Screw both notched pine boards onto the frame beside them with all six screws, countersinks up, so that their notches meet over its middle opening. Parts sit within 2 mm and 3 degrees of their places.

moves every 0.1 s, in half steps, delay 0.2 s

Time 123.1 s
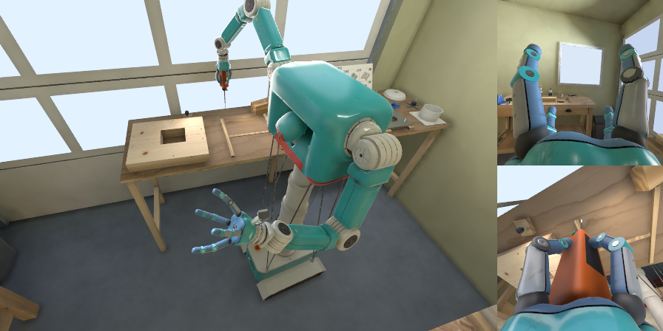C545 R467661593499600500560501420034t500476621i525500621m500525621r477500621e513558561 L478623328415449490531435569126t500573623i573500623m500427623r427500623e587682356

hold
hold
hold
hold
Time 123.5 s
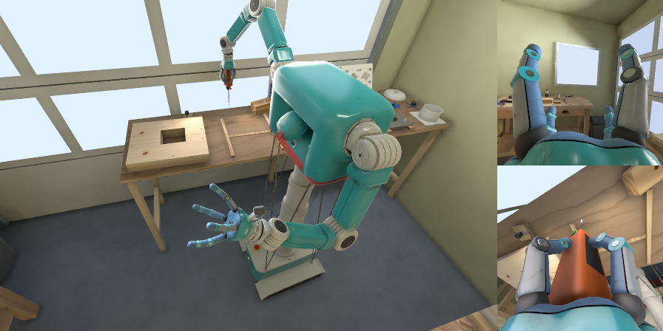C545 R473660596498600500558501418034t500476621i525500621m500525621r477500621e516558562 L476622331415448493534435568126t500573623i573500623m500427623r427500623e583682355

hold
hold
Ri458500465m501458466r540500471
Rm501458466 B500500500
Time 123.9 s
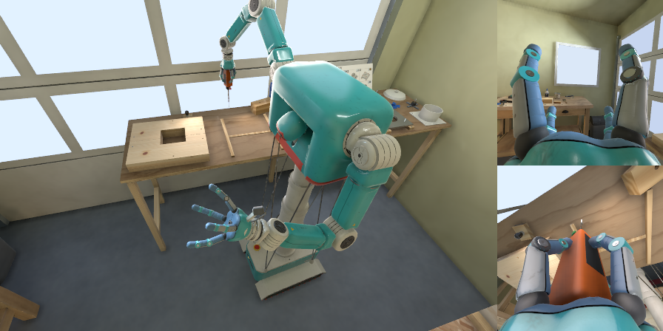C545 R474660596498600500558501418034t500476621i525500621m500525621r477500621e516558562 L476622331415448493534435568126t500573623i573500623m500427623r427500623e583682355

Rm501458466e507502504
Rm501458466e515506511
Rm501458466e521508515
Rm501458466e521508515
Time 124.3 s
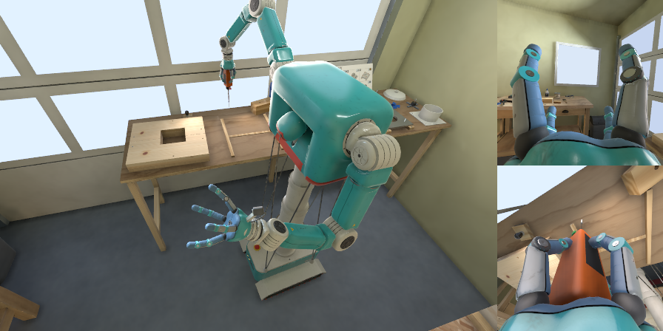C545 R474660596498600500558501418034t500476621i525500621m500525621r477500621e517558562 L476622331415448493534435568126t500573623i573500623m500427623r427500623e583682355

Rm501458466e521510515
Rm501458466e521510515
Rm501458466e519510514
Rm501458466e519512514
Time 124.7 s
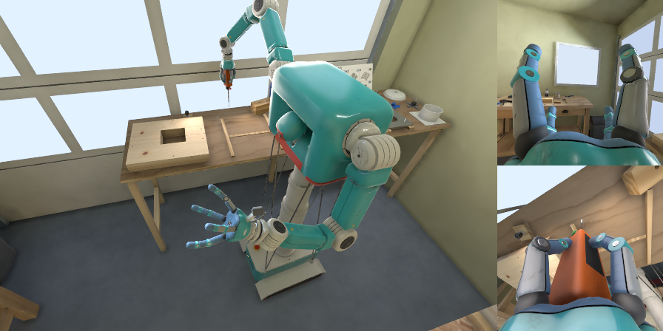C545 R473660596498600500558501418034t500476622i525500621m500525621r477500621e521560566 L475622331415448493534435568126t500573623i573500623m500427623r427500623e583682355

R501496498m501458466e517512512
R491496481500494500500m501458466e508506507
R478494456500488500500m501458466e497502501
R462494432500482500500m501458467
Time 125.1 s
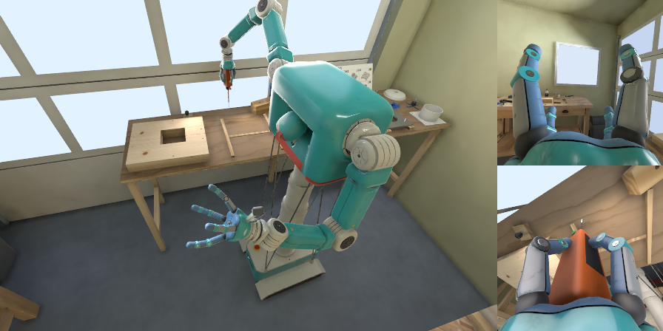C545 R473660596498600500558501419034t500476622i525500621m500525621r477500621e525562569 L476622331415448493534435568126t500573623i573500623m500427623r427500623e583682355

R453496414500476500500m501458467
R448494404500472500500m501458467
R448494404500472500500m501458467
R447496406500472500500t500530482m501458467
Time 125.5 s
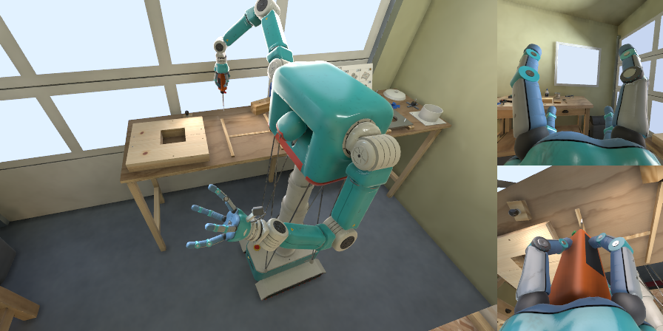C545 R464660580498600500570501429034t500476621i525500621m500525621r477500621e524563569 L475622331415448493534435568126t500573623i573500623m500427623r427500623e583682355

R447496408500472500500m501458467
R445496408500472500500m501458467
R444496409500472500500t500530481m501458466
R444496409500472500500m501458466
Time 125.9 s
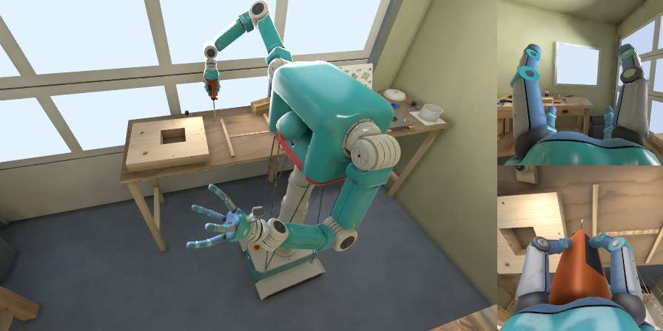C545 R452660560499600500584501445034t500476622i525500621m500524621r477500621e517569570 L476622331415448493534435568126t500573623i573500623m500427623r427500623e583682355

R442496409497472501500m501458466
R442496409497472501500m501458467e430582489
R442496409500472500500m501458466
R442496409500474500500m501458466
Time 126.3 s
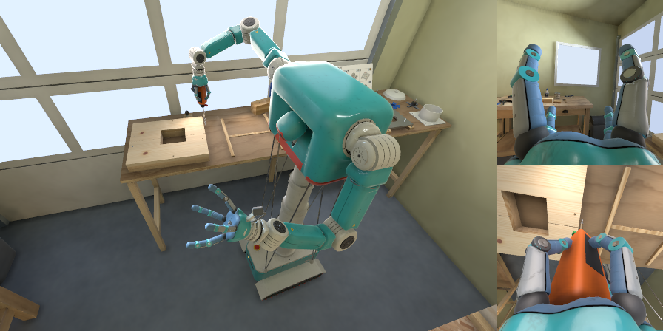C545 R440660540499600500593501464034t500476622i525500621m500524621r477500621e505586573 L475622331415448493534435568126t500573623i573500623m500427623r427500623e583682355

R444498409499476502500m501458466
R447496408499476502500m501458466
R449496407500476500500m501458466
R452496404500476500500m501458466e433528427
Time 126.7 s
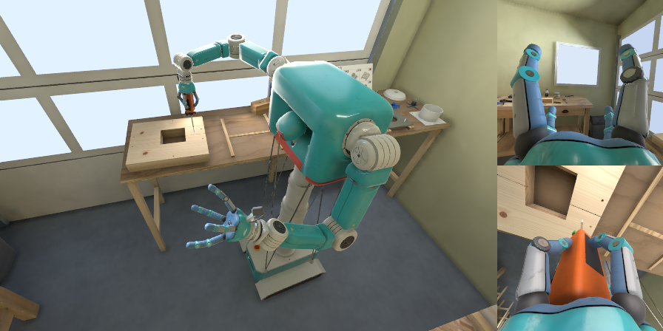C545 R427660520498600500599502483034t500476622i525500621m500524621r477500621e489602565 L475623331415448493534435568126t500573623i573500623m500427623r427500623e583682355

R455496402499478502500m501458466e438520422
R457496403499478502500m501458466e444518418
R460496406500480500500m501458466
R463500415500482500500m501458466
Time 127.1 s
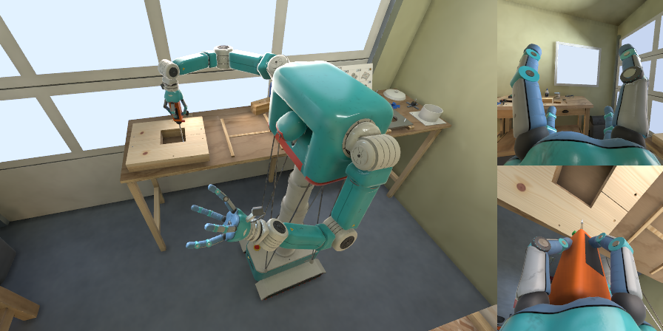C545 R416660498499600499600501501034t500476622i525500621m500524621r477500622e474609549 L475623331415448493534435568126t500573623i573500623m500427623r427500623e583682355

R469508432499484502500m501458466
R481514459499490502500m501458466
R495514484m501458466
R501508496m501458466
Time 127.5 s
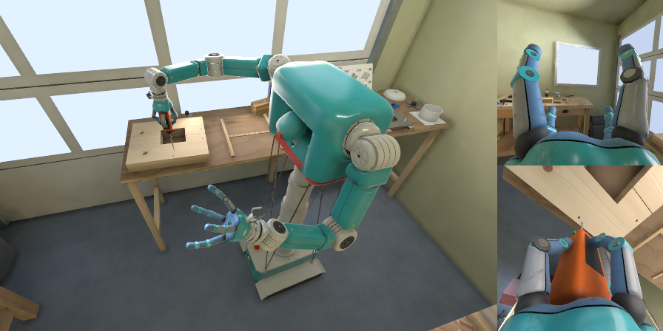C545 R408662482499600500599501514034t500476622i525500621m500524621r477500622e464612531 L475623331415448493534435568126t500573623i573500623m500427623r427500623e583682355

Rm501458467
R502496501m501458467
Rm501458466
Rm501458466
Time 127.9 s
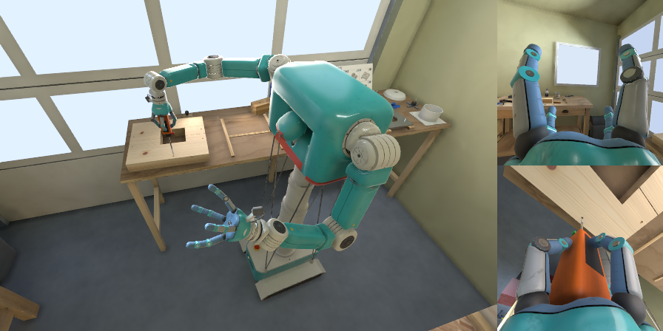C545 R408664480499600499599502514034t500476622i525500621m500524621r477500622e464613529 L475623331415448493534435568126t500573623i573500623m500427623r427500623e583682355

Rm501458466
R504494501m501458467
Rm501458467
Rm501458467
Rm501458466
Rm501458466
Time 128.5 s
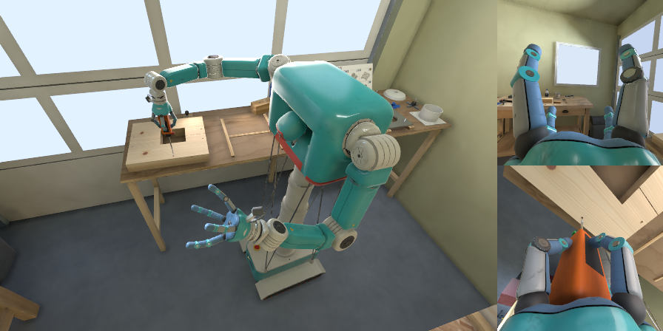C545 R408664481499600499599502514034t500476622i525500621m500524621r477500622e464613529 L475623331415448493534435568126t500573623i573500623m500427623r427500623e583682355

Rm501458467
R502496501m501458467
R501500503m501458467
R499504502m501458466
R499506502m501458466
R500506500m501458467
R502506501m501458467
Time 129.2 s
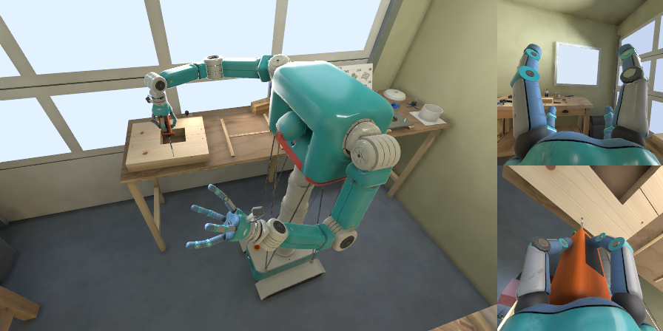C545 R407666481499600499599502514034t500476622i525500621m500524621r477500622e464614529 L475623331415448493534435568126t500573623i573500623m500427623r427500623e583682355

R502506501m501458466
R502506501m501458466
R502506501m501458466
R501506498m501458466
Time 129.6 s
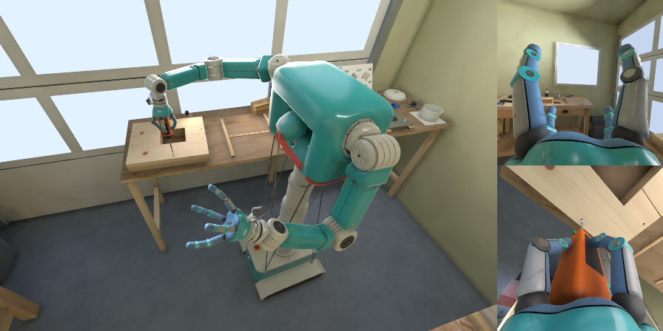C545 R407668481498600499599502514034t500476622i525500621m500524621r477500622e464615529 L475623331415448493534435568126t500573623i573500623m500427623r427500623e583682355

R501506498m501458466
R499506497m501458466
R499506497m501458466
R501504498m501458466
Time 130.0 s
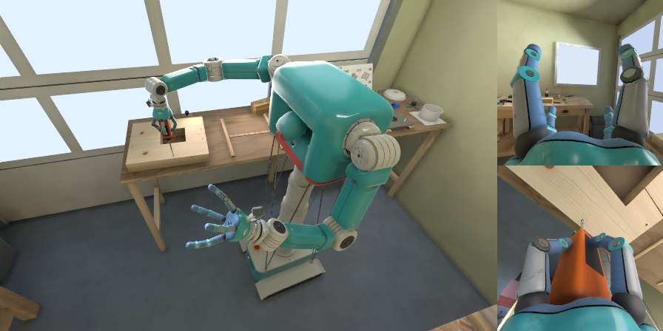C545 R407671481499600499599501514034t500476622i525500621m500524621r477500622e464616528 L475623331415448493534435568126t500573623i573500623m500427623r427500623e583682355

R502506501m501458466
R502508501m501458467
R502510501m501458466
Rm501458466
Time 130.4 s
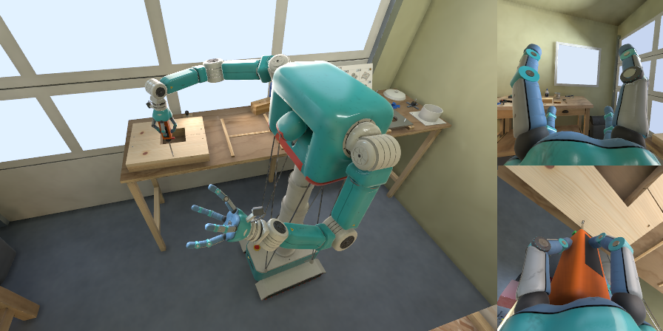C545 R407672480498600499599502514034t500476622i525500621m500524621r477500622e464617527 L476622331415448493534435568126t500573623i573500623m500427623r427500623e583682355

Rm501458467
Rm501458467
Rm501458467
Rm501458467
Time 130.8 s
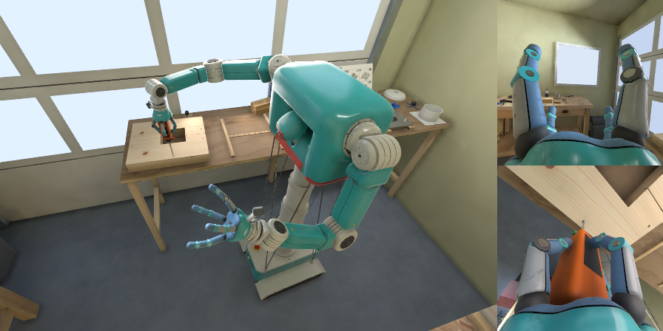C545 R407672480498600499599502514034t500476622i525500621m500524621r476500622e464617527 L476622331415448493534435568126t500573623i573500623m500427623r427500623e583682356

R503512503m501458467
R503516503m501458467
R505518504m501458467
R505520506m501458467
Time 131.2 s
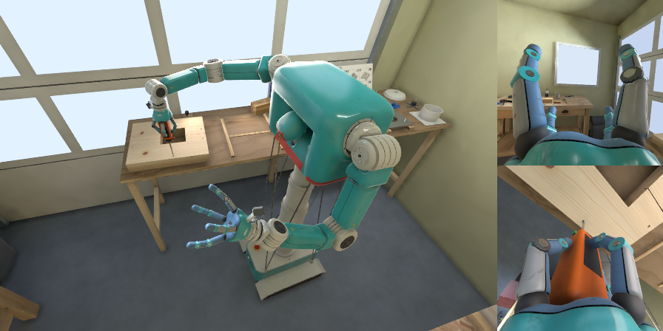C545 R407672480498600499599502514034t500476622i525500621m500524621r476500622e464617527 L476622331415448493534435568126t500573623i573500623m500427623r427500623e583682356

Ri458500467m501458467
R505522506
R505522506501500498500
Rt500531480i459500470m500459470r541500468
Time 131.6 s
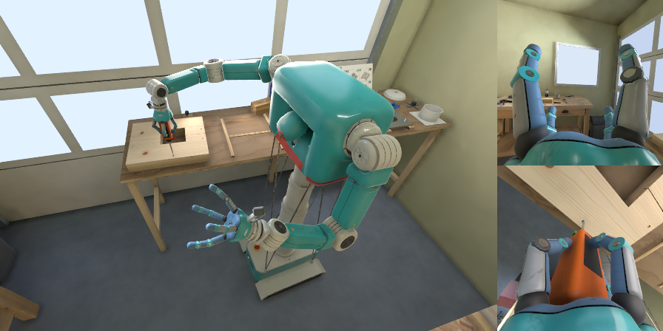C545 R407673480498600499599502515034t500476622i525500621m500524621r476500622e464617528 L476622331415448493534435568126t500573623i573500623m500427623r427500623e583682356

hold
hold
hold
hold
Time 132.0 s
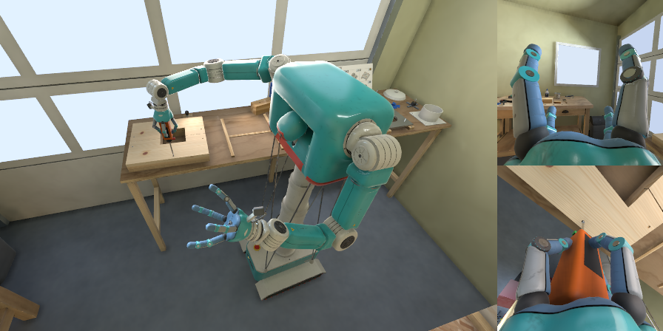C545 R407673480498600499599502515034t500476622i525500621m500525621r477500622e464618528 L476622331415448493534435568126t500573623i573500623m500427623r427500623e583682356

hold
R503522505
R503526505
R503530505
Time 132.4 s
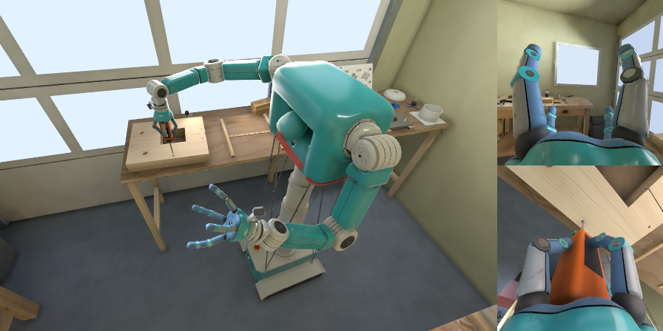C545 R407673480498600499599502515034t500476622i525500621m500525621r477500621e464618528 L476622331415448493534435568126t500573623i573500623m500427623r427500623e583682356

R503534505
R503536505
R503538505
hold
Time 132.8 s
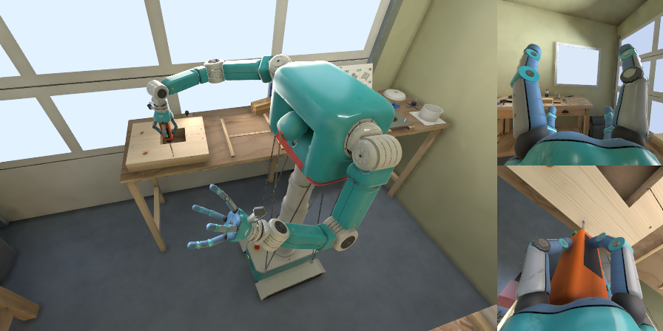C545 R407674480497600499599503515034t500476622i525500621m500525621r477500621e464618528 L476622331415448493534435568126t500573623i573500623m500427623r427500623e583682356

R504538508
R502540507
hold
hold
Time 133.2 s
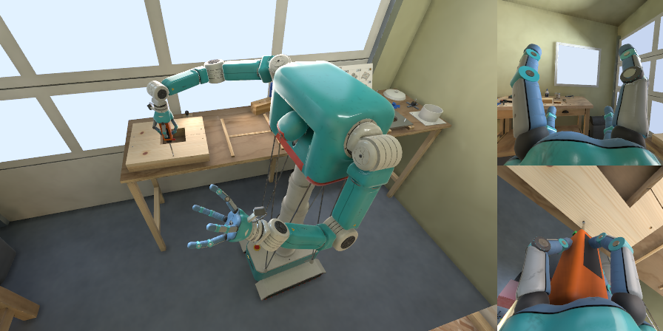C545 R407674480497600499599503515034t500476622i525500621m500525621r477500621e464618527 L476622331415448493534435568126t500573623i573500623m500427623r427500623e583682356

R504540508
R504540508
R504540508
hold
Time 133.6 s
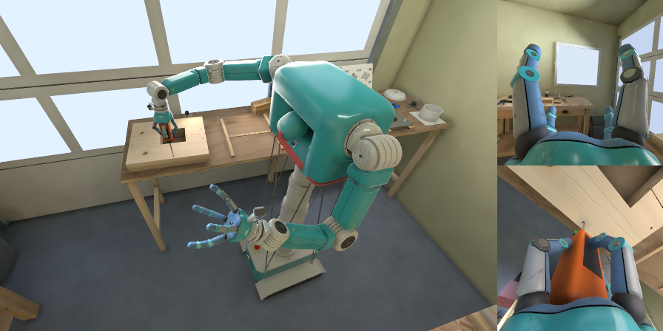C545 R407675480497600499599503516034t500476622i525500621m500524621r477500621e464618527 L476622331415448493534435568126t500573623i573500623m500427623r427500623e583682356

R504540508
R504540508
R504540508
hold
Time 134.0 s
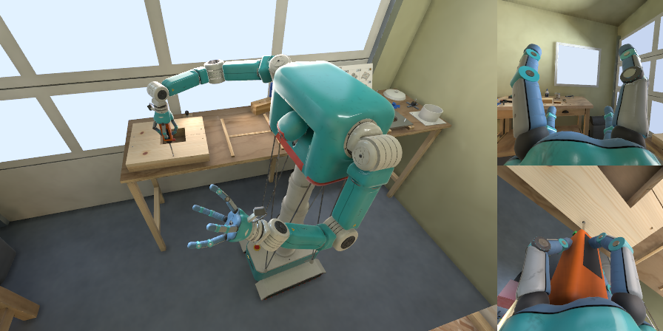C545 R407675480497600499599503516034t500476622i525500621m500524621r477500621e464619527 L476622331415448493534435568126t500573623i573500623m500427623r427500623e583682356

R502540507
R502542507
hold
hold
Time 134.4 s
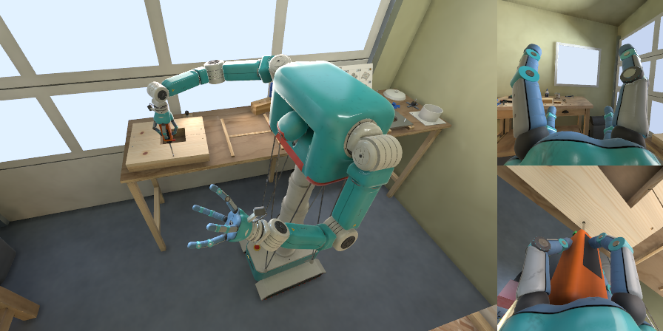C545 R407675480497600499599503516034t500476622i525500621m500524621r477500621e464619527 L476622331415448493534435568126t500573623i573500623m500427623r427500623e583682356

hold
R504540508
R504542508
hold
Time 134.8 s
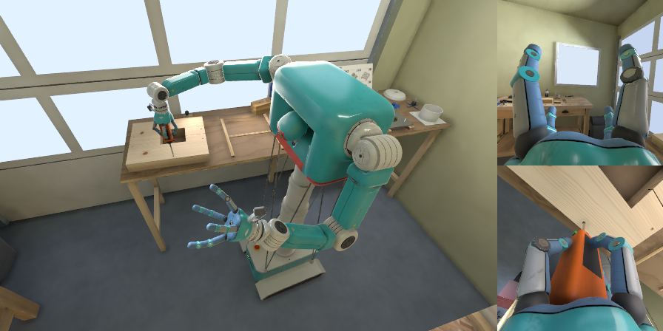C545 R407676480497600499599503516034t500476622i525500621m500524621r477500621e464619527 L476622331415448493534435568126t500573623i573500623m500427623r427500623e583682356

hold
hold
R503540509
R503542509
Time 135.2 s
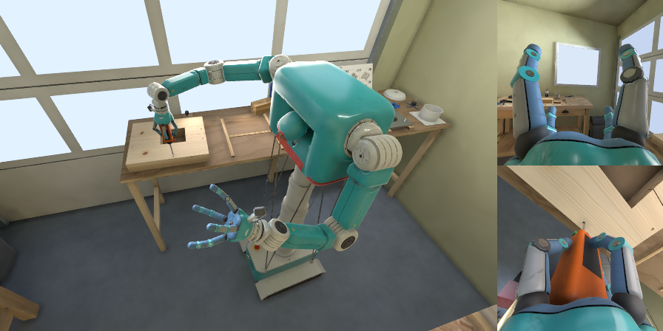C545 R407676480497600499599503516034t500476622i525500620m500524621r477500621e464619527 L476622331415448493534435568126t500573623i573500623m500427623r427500623e583682356

hold
hold
R504540508
R504540508
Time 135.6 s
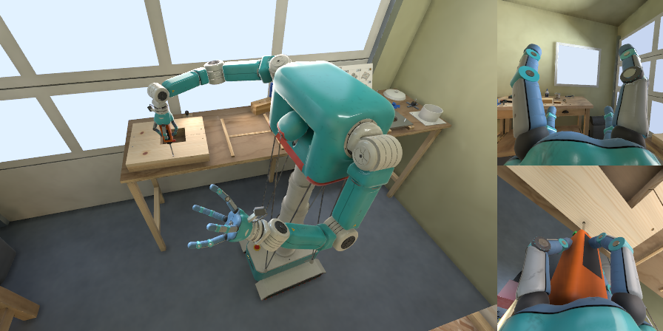C545 R407676480497600499599503516034t500476622i525500620m500524621r477500621e464619527 L476622331415448493534435568126t500573623i573500623m500427623r427500623e583682355

R504542508
hold
hold
hold
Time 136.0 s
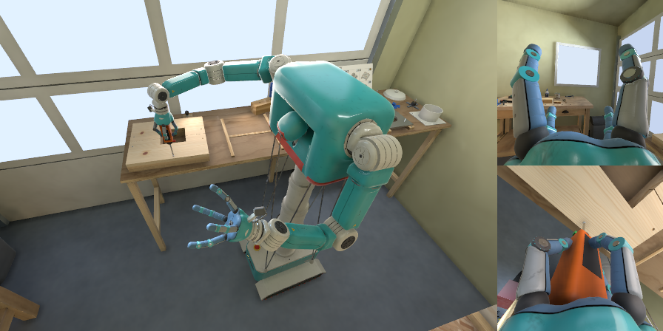C545 R407677480497600499599503516034t500476622i525500620m500524621r477500621e464619527 L476622331415448493534435568126t500573623i573500623m500427623r427500623e583682355

hold
R503542509
hold
hold
